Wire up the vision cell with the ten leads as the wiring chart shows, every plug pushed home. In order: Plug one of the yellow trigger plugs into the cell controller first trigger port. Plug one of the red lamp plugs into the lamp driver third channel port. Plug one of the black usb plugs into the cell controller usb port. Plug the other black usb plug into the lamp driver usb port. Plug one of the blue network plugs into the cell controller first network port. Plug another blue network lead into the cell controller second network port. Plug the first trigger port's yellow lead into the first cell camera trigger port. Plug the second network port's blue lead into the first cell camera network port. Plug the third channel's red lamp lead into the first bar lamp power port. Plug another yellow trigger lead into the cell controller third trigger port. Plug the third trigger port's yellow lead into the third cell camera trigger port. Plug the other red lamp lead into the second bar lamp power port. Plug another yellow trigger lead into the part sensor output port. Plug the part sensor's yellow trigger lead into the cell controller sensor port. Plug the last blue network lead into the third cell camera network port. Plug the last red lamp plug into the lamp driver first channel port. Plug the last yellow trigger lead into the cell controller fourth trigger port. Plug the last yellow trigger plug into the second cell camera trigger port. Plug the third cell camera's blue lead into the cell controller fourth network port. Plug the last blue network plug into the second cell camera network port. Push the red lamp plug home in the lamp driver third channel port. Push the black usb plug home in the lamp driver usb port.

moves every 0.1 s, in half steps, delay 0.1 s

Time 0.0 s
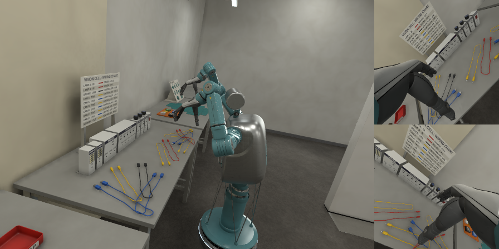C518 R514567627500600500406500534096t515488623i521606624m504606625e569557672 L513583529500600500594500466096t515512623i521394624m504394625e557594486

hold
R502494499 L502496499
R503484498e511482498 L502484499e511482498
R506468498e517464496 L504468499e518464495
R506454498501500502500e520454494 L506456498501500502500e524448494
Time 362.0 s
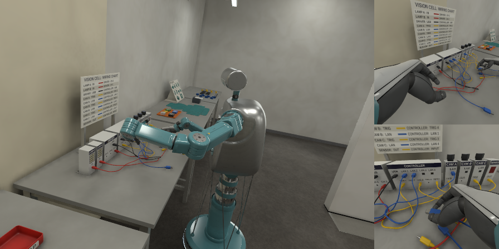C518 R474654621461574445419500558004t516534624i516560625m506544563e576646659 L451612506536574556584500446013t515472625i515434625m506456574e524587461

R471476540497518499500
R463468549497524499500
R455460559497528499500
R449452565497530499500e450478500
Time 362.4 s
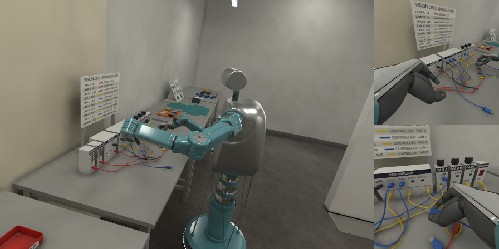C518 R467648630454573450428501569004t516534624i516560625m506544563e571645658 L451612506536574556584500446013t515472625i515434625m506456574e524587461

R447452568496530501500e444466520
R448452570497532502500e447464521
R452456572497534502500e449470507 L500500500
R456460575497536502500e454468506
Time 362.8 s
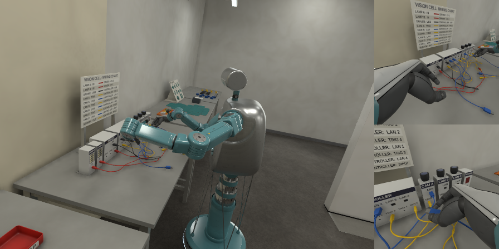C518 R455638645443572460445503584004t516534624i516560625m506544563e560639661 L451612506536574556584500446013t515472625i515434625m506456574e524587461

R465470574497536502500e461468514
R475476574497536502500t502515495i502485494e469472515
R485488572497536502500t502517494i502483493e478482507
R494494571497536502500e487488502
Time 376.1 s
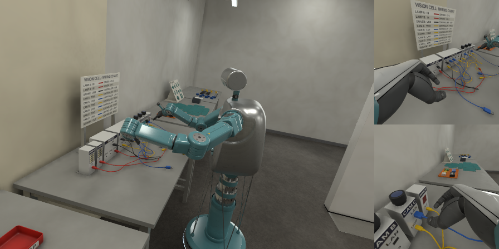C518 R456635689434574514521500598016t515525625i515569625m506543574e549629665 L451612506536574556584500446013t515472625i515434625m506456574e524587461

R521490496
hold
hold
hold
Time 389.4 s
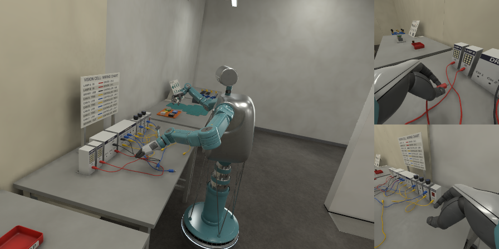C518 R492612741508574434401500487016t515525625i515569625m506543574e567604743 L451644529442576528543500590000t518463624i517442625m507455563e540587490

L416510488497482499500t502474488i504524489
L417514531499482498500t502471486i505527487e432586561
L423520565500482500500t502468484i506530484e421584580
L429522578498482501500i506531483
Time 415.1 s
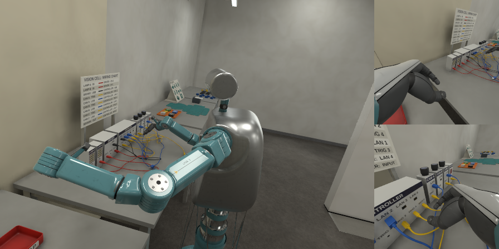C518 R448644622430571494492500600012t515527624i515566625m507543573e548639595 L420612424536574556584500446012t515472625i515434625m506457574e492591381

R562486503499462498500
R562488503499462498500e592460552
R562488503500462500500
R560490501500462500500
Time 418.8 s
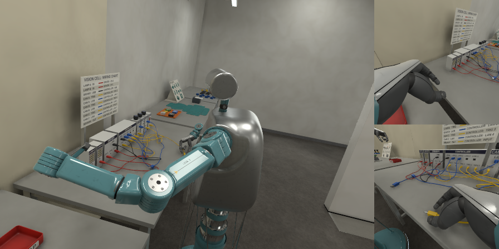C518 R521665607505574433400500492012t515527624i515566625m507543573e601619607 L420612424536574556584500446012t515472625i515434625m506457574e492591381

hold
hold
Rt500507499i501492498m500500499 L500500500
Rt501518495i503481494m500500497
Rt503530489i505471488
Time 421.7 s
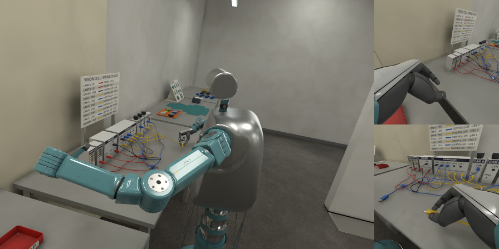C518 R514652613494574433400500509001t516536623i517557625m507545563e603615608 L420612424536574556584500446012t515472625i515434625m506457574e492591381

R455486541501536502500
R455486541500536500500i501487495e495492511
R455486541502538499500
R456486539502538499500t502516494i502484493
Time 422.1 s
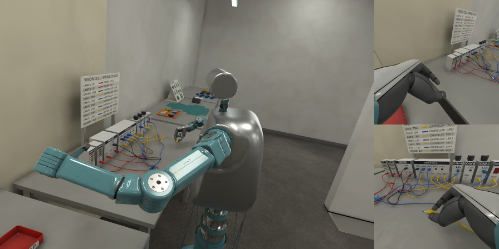C518 R504649621477574437406500535001t516536623i516557625m507545563e601615610 L420612424536574556584500446012t515472625i515434625m506457574e492591381

R456486539501538502500t503520492i504481491
R456488539501538502500t503523491i504478489
R456490539500538500500t504526489i504475487
R454490540500538500500t505529486i500472484
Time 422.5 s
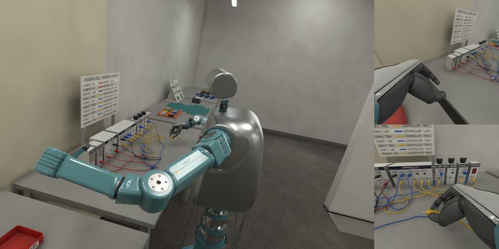C518 R494647630460575446420500560000t515536623i521556624m507545563e599613612 L420612424536574556584500446012t515472625i515434625m506457574e492591381

R454494540500536500500t507531485i503471483
R455496537502536499500i505472484
R455498537502538499500
R453498538501538502500
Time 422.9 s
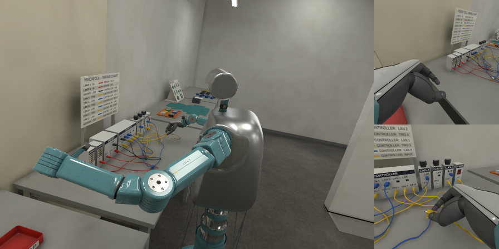C518 R483646639448575459438501579000t516536624i517556624m507545563e594611616 L420612424536574556584500446012t515472625i515434625m506457574e492591381

R454500540501538502500
R454502540500538500500
R454504540500538500500
R453506538500540500500
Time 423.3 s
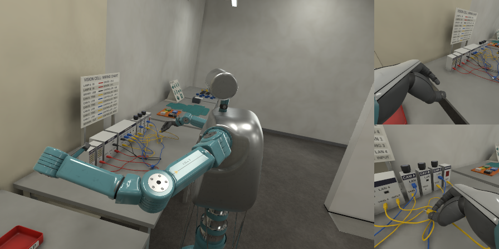C518 R473646648439575474462500592000t518536624i517556624m507545563e584617617 L420612424536574556584500446012t515472625i515434625m506457574e492591381

R453508538502538499500
R453508538502538499500
R452510536500538500500
R452512536500538500500
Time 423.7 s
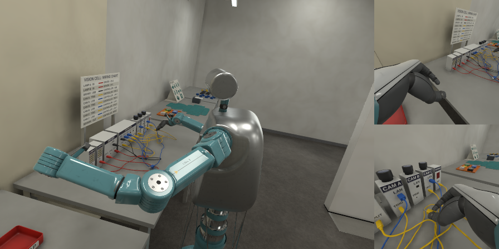C518 R463647657434575493489500599000t518536624i517556624m507545563e568625614 L420612424536574556584500446012t515472625i515434625m506457574e492591381

R451516535502538499500
R450522533502538499500
R451526527500534500500t503531485
R455528520500530500500
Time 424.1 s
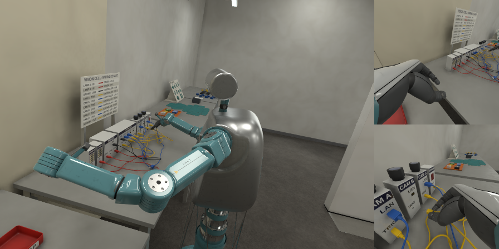C518 R452651665435575511516500599000t518536624i517556624m507545563e549628608 L420612424536574556584500446012t515472625i515434625m506457574e492591381

R461528514500524500500
R468528509502516499500
R476524506502508499500
R483518504
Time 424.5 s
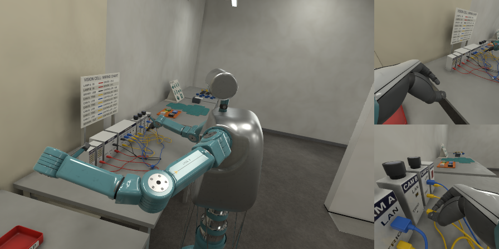C518 R444656668437575520531500595000t518536624i517556624m507545563e533627603 L420612424536574556584500446012t515472625i515434625m506457574e492591381

R491510501t501525489i504477489m500500499
Rt500518493i503484493m500500498
Rt499513496i501489496
Ri501488495m499500500
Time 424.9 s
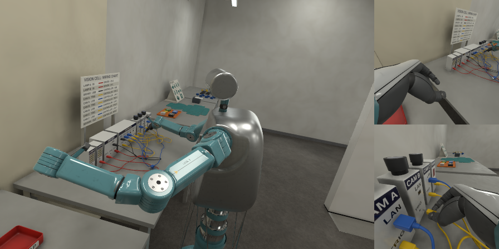C518 R442658668437575521531500595000t517536624i517556624m507545562e530625602 L420612424536574556584500446012t515472625i515434625m506457574e492591381

hold
hold
hold
R499500503499490498500
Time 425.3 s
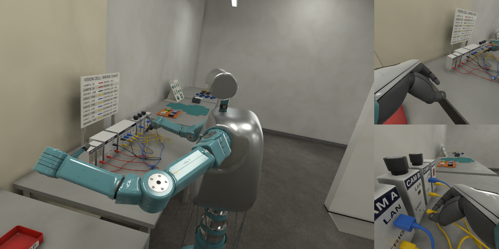C518 R443658668437575521531500595001t516535624i516557624m506545562e530625602 L420612424536574556584500446012t515472625i515434625m506457574e492591381

R496500505498482497500
R496500505499486498500
R492500503
R491500501
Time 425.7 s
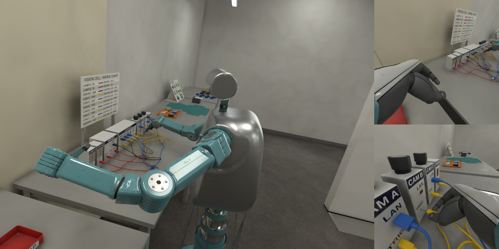C518 R442658669437576515523500597001t516535624i516557624m506545562e531625603 L420612424536574556584500446012t515472625i515434625m506457574e492591381

R491500501
R494500502
R494500502
R496500501
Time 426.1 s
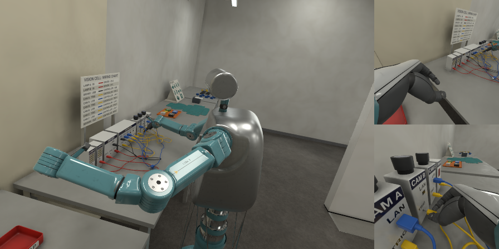C518 R440658669437576515523500597001t516535624i516557624m506545562e530624603 L420612424536574556584500446012t515472625i515434625m506457574e492591381

R497500499
hold
hold
R493500500
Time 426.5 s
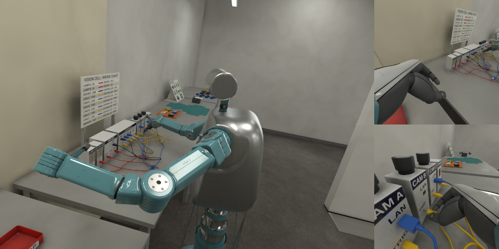C518 R440658669437576515523500597001t516535624i516557624m506545562e529623603 L420612424536574556584500446012t515472625i515434625m506457574e492591381

R490500499
R487500499t502515494i502486494
R486500500t503519493i503483493
R486500500t503522491i504480491
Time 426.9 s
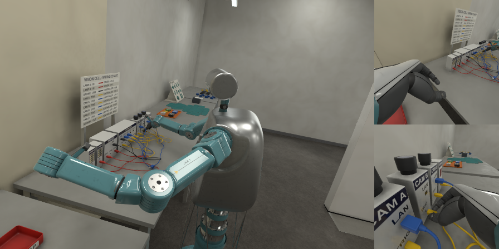C518 R438658669437576515523500597001t515535624i516557624m506545562e528622603 L421612424536574556584500446012t515472625i515434625m506457574e492591381

R484500498t504524489i505476488
R483500499t505527487i506473486
R482502498t505530485i506471484
R484502498t506530486
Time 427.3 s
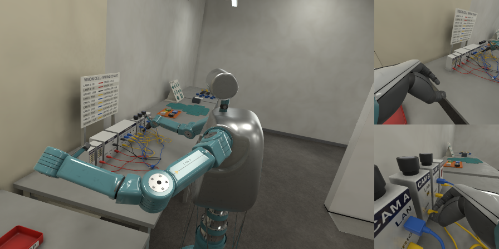C518 R437658670437576515524500597000t515537623i516557624m506545562e525621602 L421611424536574556584500446012t515472625i515434625m506457574e492591381

hold
R489500498t506529486
hold
hold
R496500498
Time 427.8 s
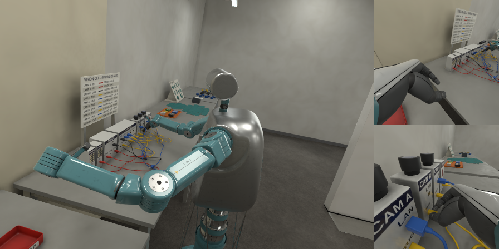C518 R437658670437576515524500597000t515537623i516557624m506545562e524620602 L421611424536574556584500446012t515472625i515434625m506457574e492591381

R502500499t504523490i504477489
R501500502t501508497i501492497
R500500500t499500500i499500500
Rt499499500i499501500
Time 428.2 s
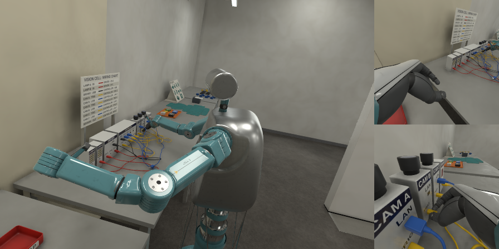C518 R437658670437576515523500597001t516536623i517557624m506545562e525621602 L420612424536574556584500446012t515472625i515434625m506457574e492591381

Rt500498500i500502500
Rt500498500i500502500
Rt500496500i500504500
hold
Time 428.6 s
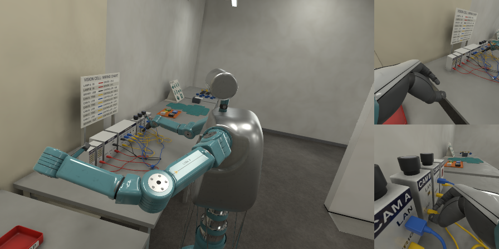C518 R437658670437576515523500597004t515533623i516560625m506545562e526621602 L420612424536574556584500446012t515472625i515434625m506457574e492591381

Rt500496500m500500502
Ri499502500m500497504
Rt500498501m500499505
R504494499i499502501m500499508
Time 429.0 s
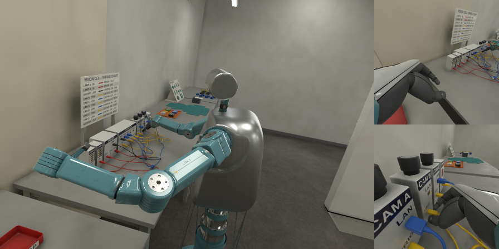C518 R437658670437576515523500597009t515529624i516564625m506544565e526621602 L420612424536574556584500446012t515472625i515434625m506457574e492591381

R511486498
R518476498t501499500e526506514
R524466496m500500502
R533456492m500500502
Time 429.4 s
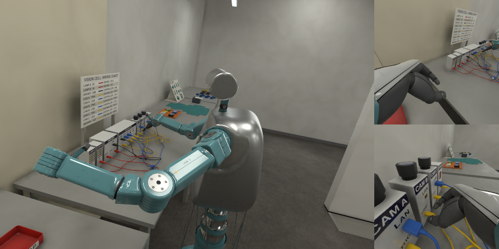C518 R440654669437576515523500597012t515528624i515566626m506543571e529622604 L420612424536574556584500446012t515472625i515434625m506457574e492591381

R538448492m500500502
R538446492m500500502
R535450491
R529460493
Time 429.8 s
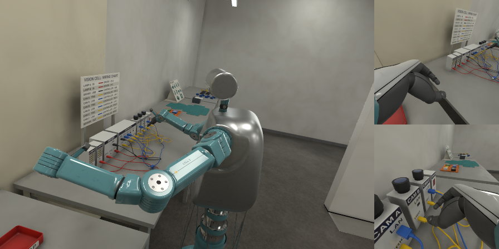C518 R447643667437576515523500597012t515528624i515566626m506543573e537624607 L420612424536574556584500446012t515472625i515434625m506457574e492591381

R521470496
R513484498
hold
hold
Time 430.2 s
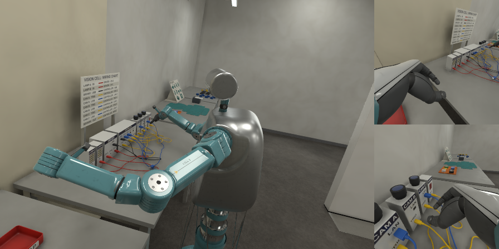C518 R451638666437576515523500597012t515528624i515566626m506543574e541625609 L420612424536574556584500446012t515472625i515434625m506457574e492591381

hold
hold
hold
R499500498
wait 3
B499497500
B495487500
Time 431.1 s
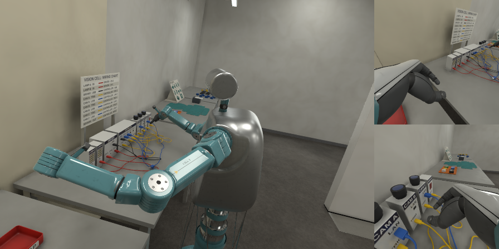C518 R451638666437576515523500597012t515528624i515566626m506543574e541625609 L420612424536574556584500446012t515472625i515434625m506457574e492591381

B490472500
B487459500
B484451500
B483448500
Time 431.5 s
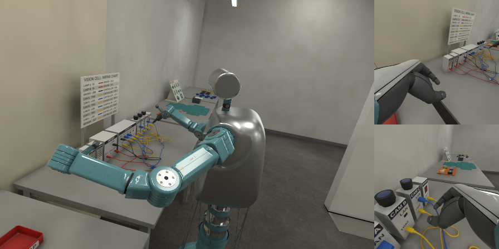C518 R457638676437576515523500597012t515528624i515566626m506543574e547625619 L426612433536574556584500446012t515472625i515434625m506457574e498591391

B483451500
B486458500
R499500498 B490469500
B494482501
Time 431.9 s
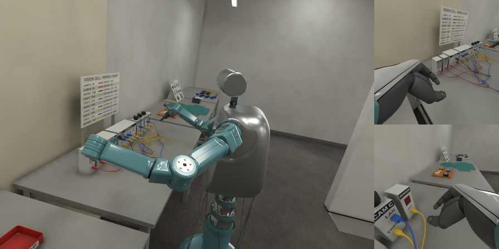C518 R470638696437576515523500597012t515528624i515566626m506543574e559625638 L439611454536574556584500446012t515472625i515434625m506457574e510591411

hold
hold
hold
hold
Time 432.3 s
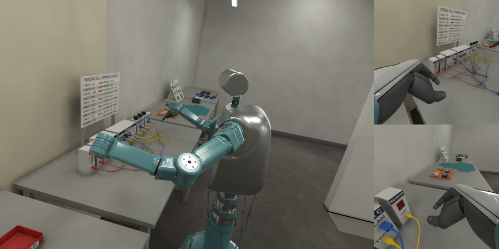C518 R472638700437576515523500597012t515528624i515566626m506543574e561625643 L441612458536574556584500446012t515472625i515434625m506457574e513591414

hold
hold
hold
R501500480500494500500t500498500i500502499
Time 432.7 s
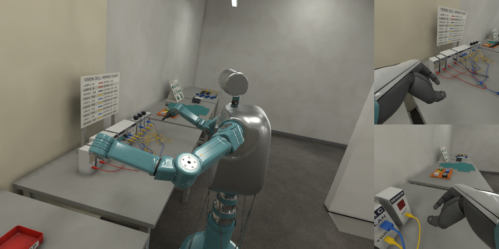C518 R471638700437576515523500597012t515528624i515566626m506543574e561625642 L441612457536574556584500446012t515472625i515434625m506457574e513591414

R502502460500488500500
R505502439500484500500i500502500
R505500425500480500500t500499500
R504500411498476501500
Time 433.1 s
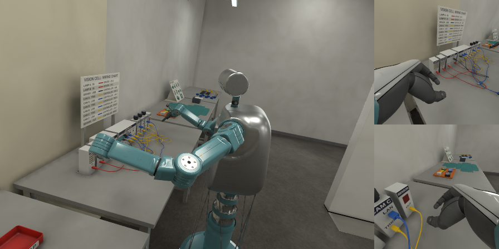C518 R472638692436576510516500599014t515526624i515567625m506543574e565627641 L441612457536574556584500446012t515472625i515434625m506457574e513591414

R504500404498472501500e538518492
R505500399498472501500e536516493
R507500397498472501500e532516491
R505500399498470501500e527516490
